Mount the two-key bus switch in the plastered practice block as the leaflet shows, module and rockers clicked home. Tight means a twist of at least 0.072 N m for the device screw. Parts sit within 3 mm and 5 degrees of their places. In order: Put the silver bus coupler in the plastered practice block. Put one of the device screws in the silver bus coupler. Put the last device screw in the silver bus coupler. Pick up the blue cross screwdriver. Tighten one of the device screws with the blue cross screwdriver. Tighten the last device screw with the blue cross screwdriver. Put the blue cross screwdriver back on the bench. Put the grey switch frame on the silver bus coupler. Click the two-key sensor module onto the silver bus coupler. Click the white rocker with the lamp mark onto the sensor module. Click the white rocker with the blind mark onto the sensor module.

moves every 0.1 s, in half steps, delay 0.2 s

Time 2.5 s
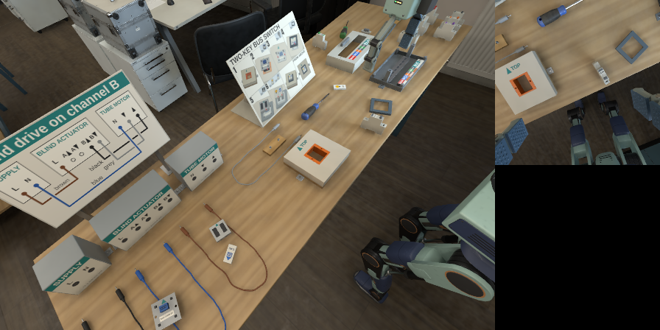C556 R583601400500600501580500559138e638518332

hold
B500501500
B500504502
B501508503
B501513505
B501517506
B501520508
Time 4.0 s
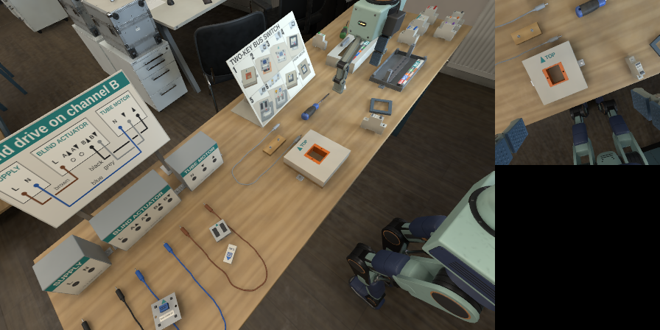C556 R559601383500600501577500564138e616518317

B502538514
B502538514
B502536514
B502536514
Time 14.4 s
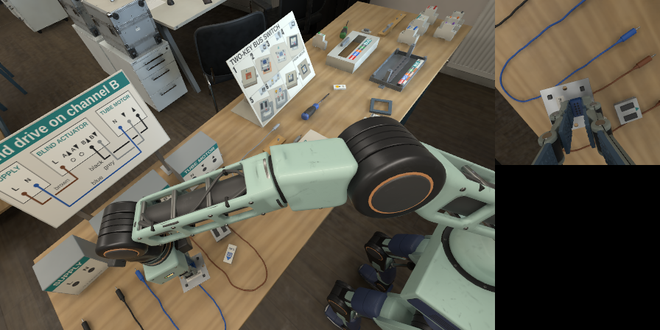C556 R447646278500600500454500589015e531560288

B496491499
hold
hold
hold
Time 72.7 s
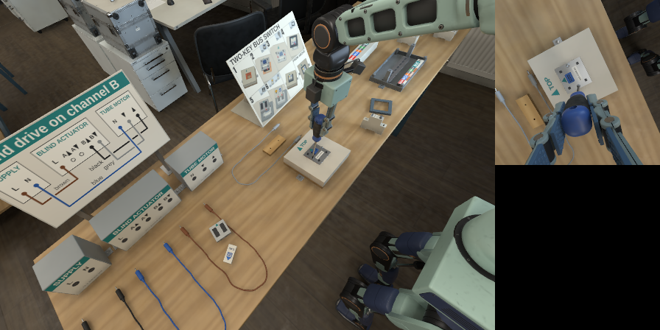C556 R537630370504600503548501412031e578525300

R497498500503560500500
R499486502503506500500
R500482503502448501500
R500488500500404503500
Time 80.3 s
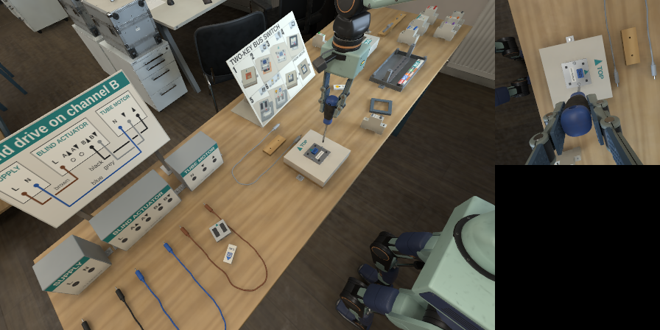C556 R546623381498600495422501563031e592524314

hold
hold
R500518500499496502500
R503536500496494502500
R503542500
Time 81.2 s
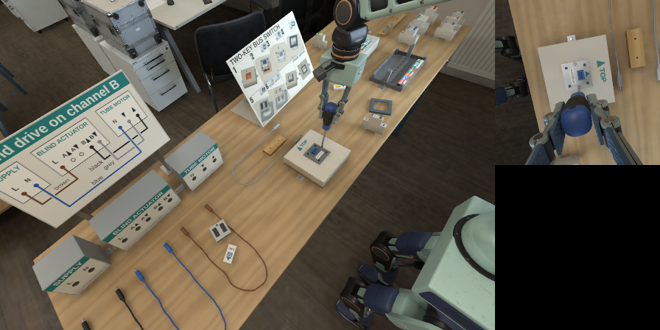C556 R547630381497600494422501562031e591525317

R500514500498614499500
R500514500498614499500
R500514500500614500500
R500514500500614500500
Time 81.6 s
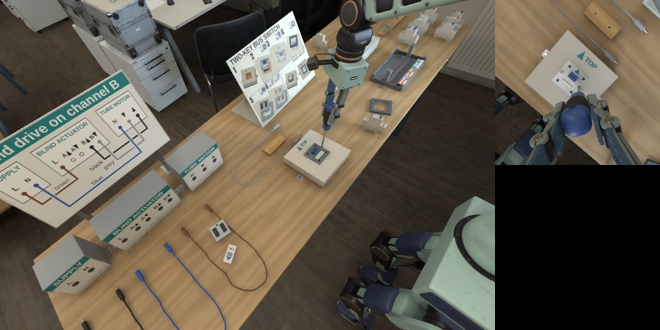C556 R547630381493600498485501599031e589524312

R500514500498616499500
R500514500498616499500
R498514499500614500500
R500514497500612500500
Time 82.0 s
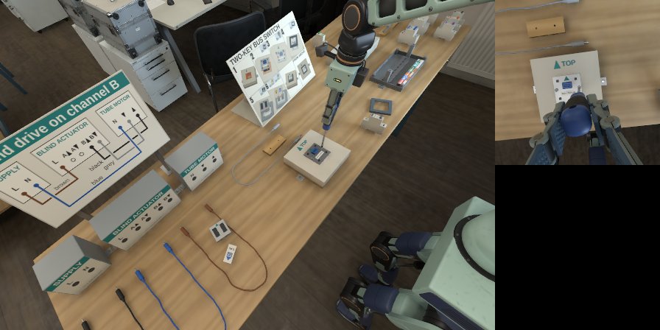C556 R547630381494600504566501575031e587523308

R500514497500614500500e462510483
R498514499500616500500
R498514499500616500500
R498514499500616500500
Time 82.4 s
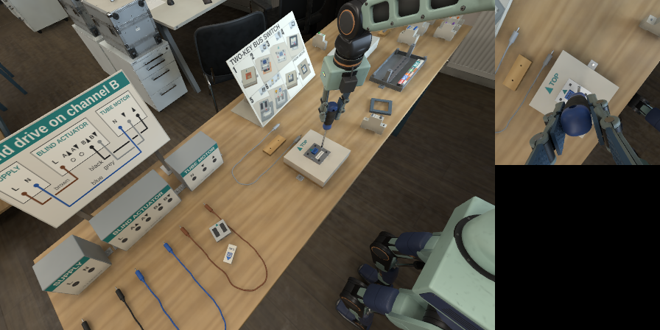C556 R547630381498600507600502500031e582524304

R498514499500616500500
R497514500500614500500
R497514500502614501500
R497514500503616500500e451530491
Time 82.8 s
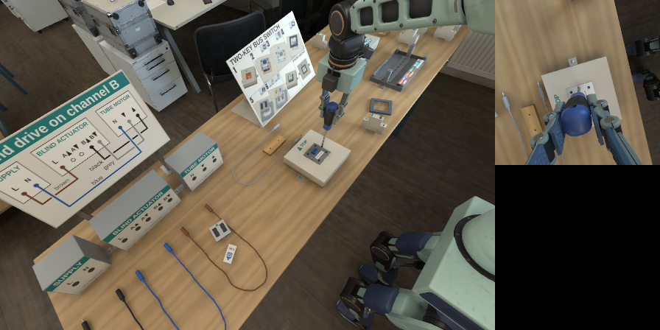C556 R547630381504600505564501423031e574528301

R497510500501606498500e453530491
R497498500501560498500
R497486500503508500500
R500484500503448500500
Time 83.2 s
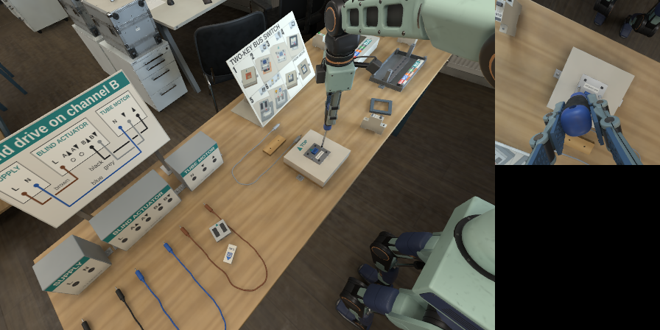C556 R547630380507600500487501401031e564533300

R503490500500406500500
R502492501499390502500
R500490500499386502500
R500490500500384500500
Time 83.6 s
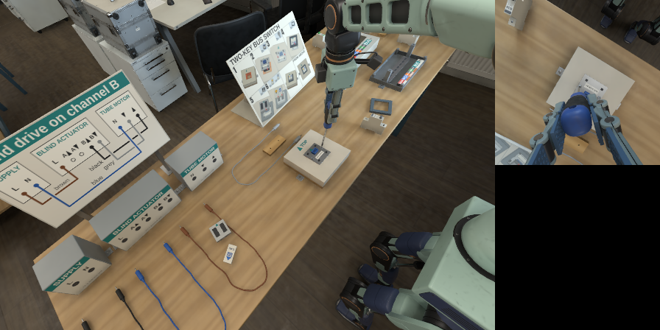C556 R547628380507600503516502401031e568531300

R500490500500384500500
R499490502499386502500
R500488500499384502500
R500490500500388500500
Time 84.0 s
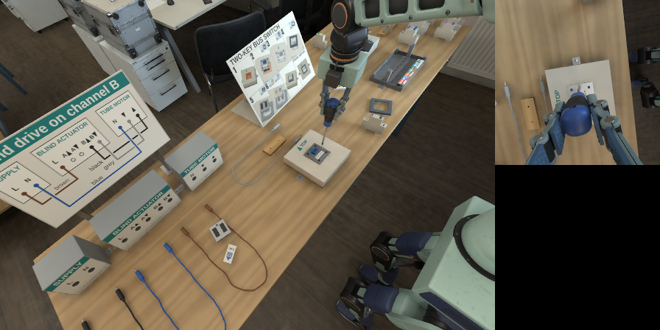C556 R547626381503600507580502440031e579525301

R500494500500386500500e521494509
R498496499500386500500
R497498500500386500500
R500498500500386500500
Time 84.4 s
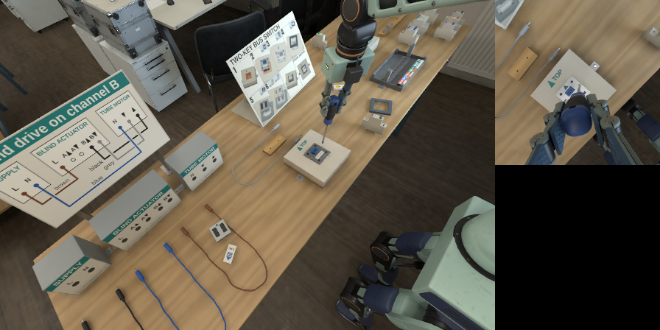C556 R547624381497600507597502523031e586522303

R500500500500384500500
R499500502499384502500
R500500500499384502500
R498502499502386501500
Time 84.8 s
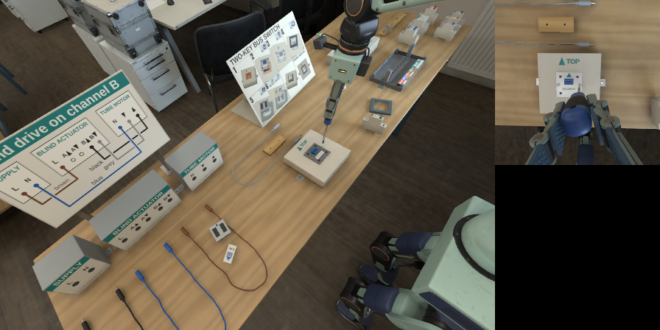C556 R547623381493600501535501594031e590522307

R498500499502386501500
R500500500500384500500
R500500500500384500500e496508515
R501500498500384500500
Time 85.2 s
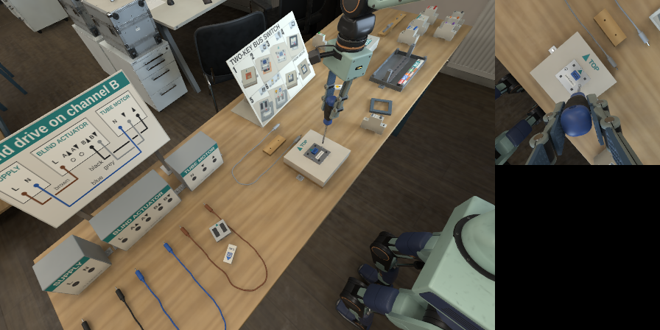C556 R546624380494600495451501587031e591523312

R500498497502394501500
R500500500500432500500
hold
hold
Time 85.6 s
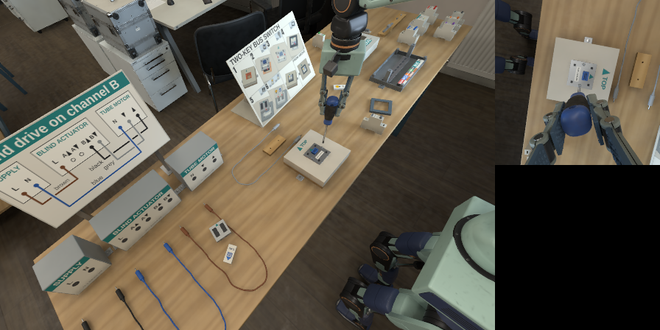C556 R546624380500600493404502529031e591525315

R502500501500500500500
hold
R500500500
hold
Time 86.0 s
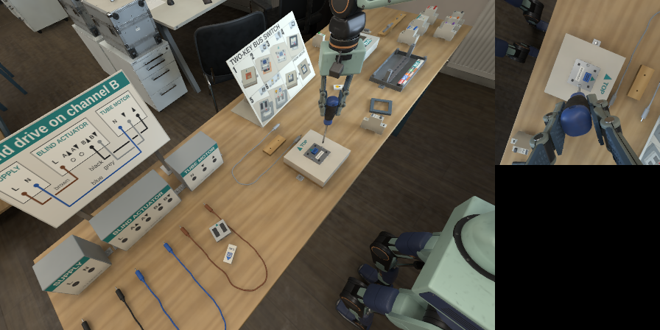C556 R547624381501600493400502509031e591525316

hold
R500516500499508502500
R498532499499514502500
R498538499
R500532500500512500500
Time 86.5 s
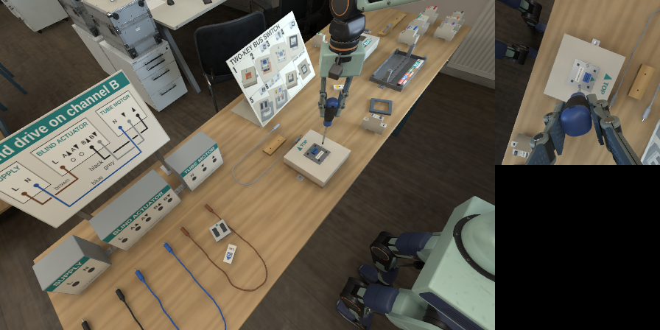C556 R546625380501600493401502511031e590525316

R500518500500550500500
R500514500500592500500
R500514500500612500500
R500514500498616499500
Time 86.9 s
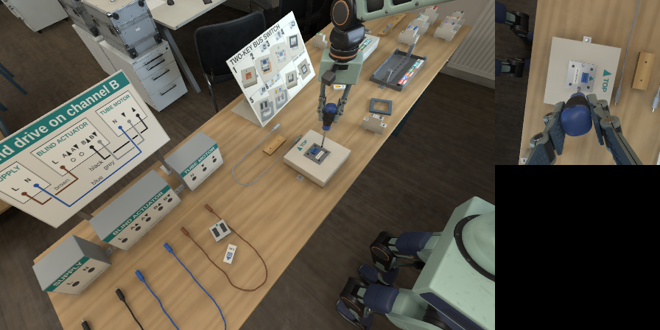C556 R546630380498600493408501539031e589526317

R500514500498616499500
R498514499498616499500e485496478
R498514499498616499500
R498514499498616499500
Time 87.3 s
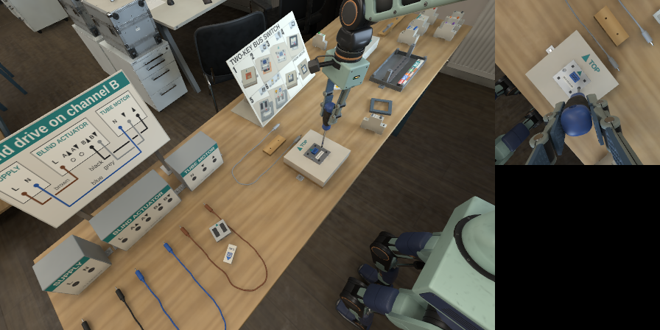C556 R547630381493600496460501592031e589525313

R500514500498614499500
R501514498497616500500
R500514497497618500500
R500514497498618499500
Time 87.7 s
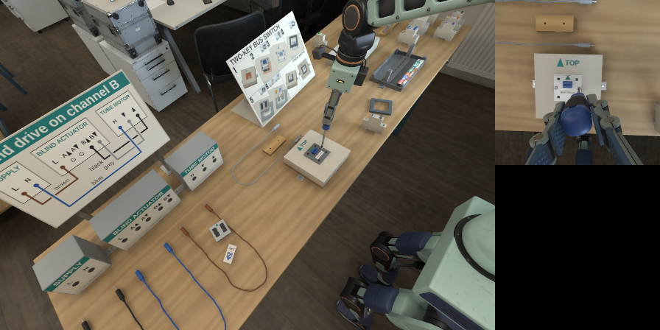C556 R547630381492600503544501590031e587523308

R500514497498616499500e464510481
R500514497499616502500e459514480
R498514499499616502500
R497512498499616502500
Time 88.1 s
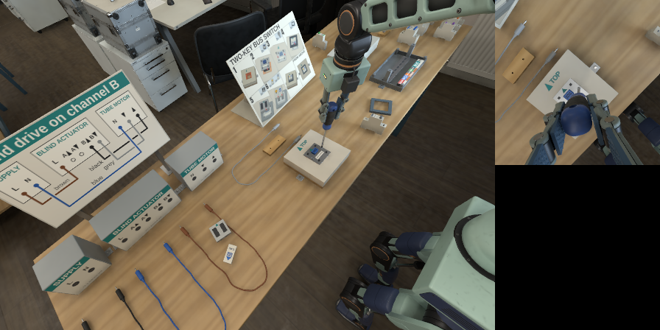C556 R547630381497600508597501523031e582524303

R497512498500618500500
R497512498500616500500
R498512499502616501500
R497512500502618501500e448534492
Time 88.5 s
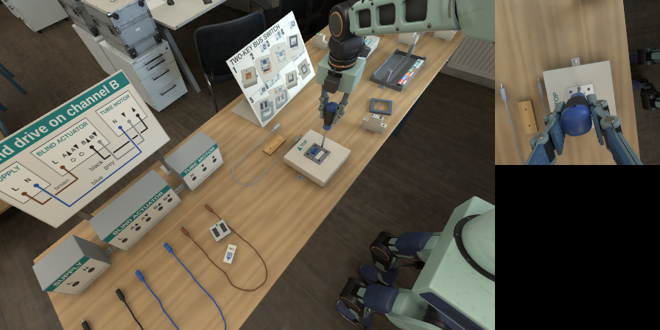C556 R547630381505600506573501432031e573528300

R497512500502614501500e447538493
R496510499501606498500e455534495
R497498500501562498500e478516495
R497486500503506500500
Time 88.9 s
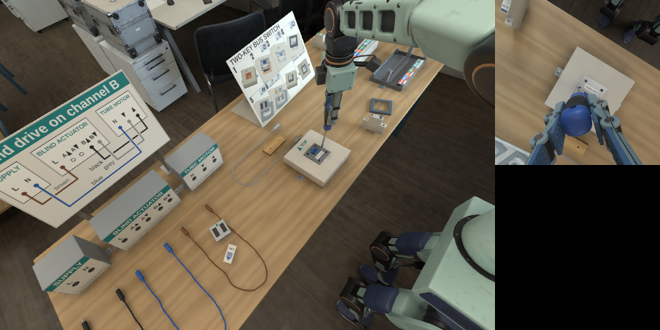C556 R547630380507600500496500400031e562535299

R500482500502448501500
R501488498500406500500
R502494501500388500500
R500492500500384500500
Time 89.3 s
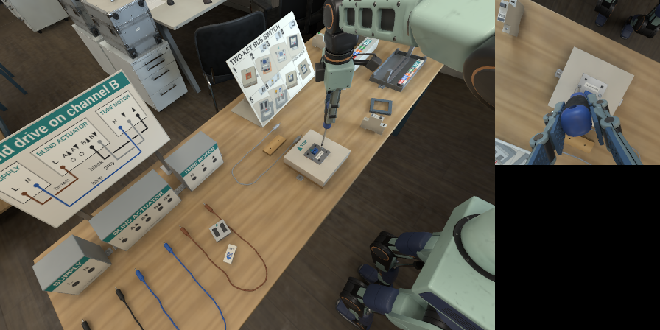C556 R547628380508600501496501400031e562535298

R500488500499384502500
R500488500499386502500
R500490500500386500500
R499490502500384500500e538484507
